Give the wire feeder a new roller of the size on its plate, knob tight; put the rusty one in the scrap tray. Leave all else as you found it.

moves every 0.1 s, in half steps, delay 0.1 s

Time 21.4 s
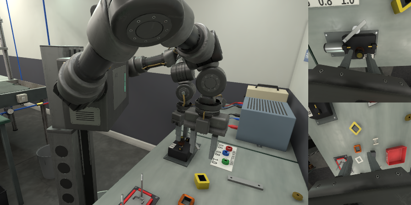C518 R535577359500600500587500450044e494487317 L532599422500600500426500433041e537510480

L498506502500622500500e489476492
L498502502500630500500
L500500500500632500500
L500500500500630500500
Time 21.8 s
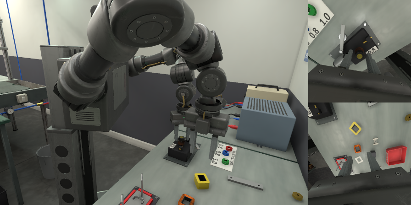C518 R535577359500600501587500450044e494487317 L532600422500600500400500510041e535505479

L500500500500630500500e485470490
L500498500500630500500
L500498500500628500500
L500500500500628500500
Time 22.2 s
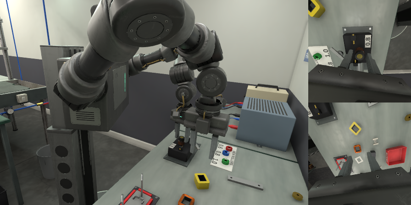C518 R535576359500600501587500450044e494487317 L532600422500600500446500584041e532500477

L500500500500628500500e481470489
L500498500500628500500
L500498500500628500500
L498500500500630500500e492488497
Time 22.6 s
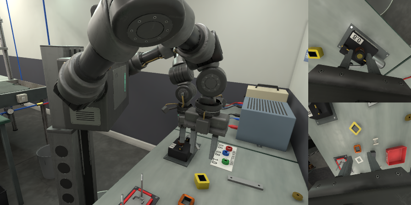C518 R535577359500600500587500450044e494487317 L532600422500600500532500595041e528494474

L500500502500630500500
L500500500500630500500e501500504
L500498500500630500500
L500500500500628502500e503504505
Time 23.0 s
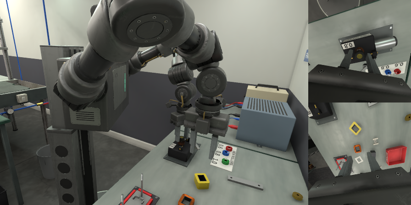C518 R535577359500600501587500450044e494487317 L532600422500600500594500534041e528494473

L500498502500630500500
L500500500500630500500e504502503
L500500500500630500500e504504503
L500500500500620502460e506506503
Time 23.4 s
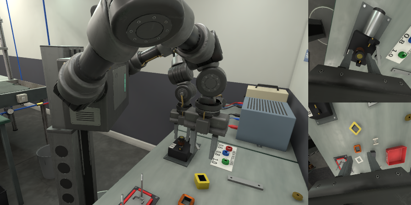C518 R535576359500600501587500450044e494487317 L532600422500600500585500447041e528494474

L500500502500578500500
L500498500500534500500
hold
L500500500
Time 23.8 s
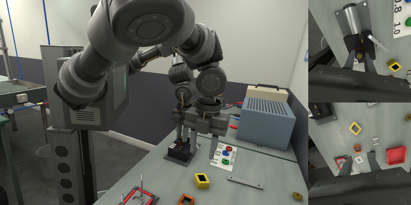C518 R535577359500600500587500450044e494487317 L532600422500600500552500415026e528493474

hold
L500498500500492500500
L500496500500450500500
L500492500500404500500
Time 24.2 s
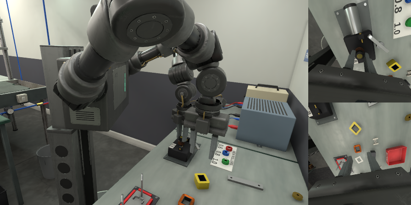C518 R535577359500600501587500450044e494487317 L532600422500600500562500422025e528494474

L500492500500376500500
L500492500500370500500
L500492500500370500500
L500492500500372500500
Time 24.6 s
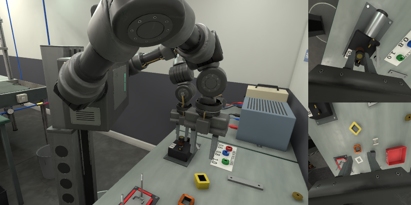C518 R535577359500600501587500450044e494487317 L532600422500600500600500497025e532500477

L500492500500370500500
L500492500500370500500e511518510
L500492500498370500500e509516509
L500492500498372500500
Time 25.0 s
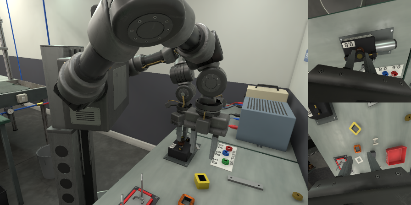C518 R535577359500600501587500450044e494487317 L532600422500600500565500576025e535505478

L498492500498370500500
L498492500498370500500e507516505
L498492500500370500500e500496502
L498492500500372500500e500498502
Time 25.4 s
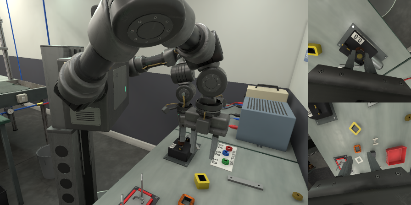C518 R536577359500600501587500450044e494487317 L532600422500600500480500598025e536508479

L500490500500372498500e498492502
L500490500500372498500e500498502
L500490500500370498500e498490502
L500490500500370498500e498490502
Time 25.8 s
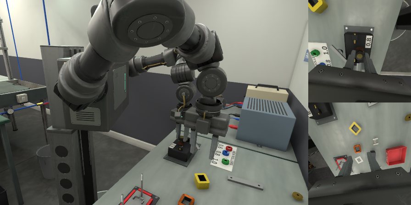C518 R535577359500600501587500450044e494487317 L532600422500600500411499546025e536509479

L500490500500370498500e498490502
L500490500500370498500e498492500
L500490500500370498500e500500500
L500490500500380498500e504510503
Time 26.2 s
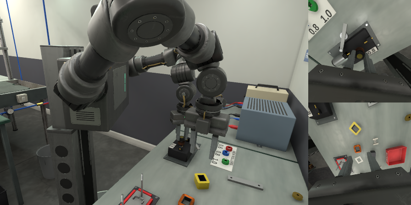C518 R535577359500600501587500450044e494487317 L532600422500600500409500459025e536509479

L500490500500420498500e504510503
L500492500500466500500
hold
hold
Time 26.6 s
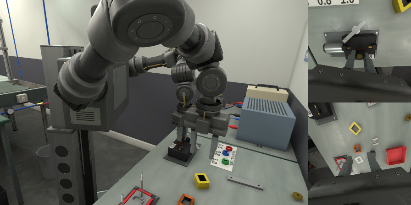C518 R535577359500600501587500450044e494487317 L532600422499600500429500430025e537511480

L500492500500500500516
hold
hold
hold
hold
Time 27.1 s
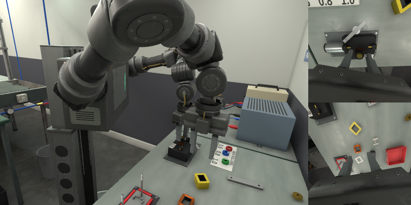C518 R535576359500600501587500450044e494487317 L532599422500600500429500429041e537510480

hold
L500502502500528500500
L498506500500574500500
L498506500500612500500e491478493
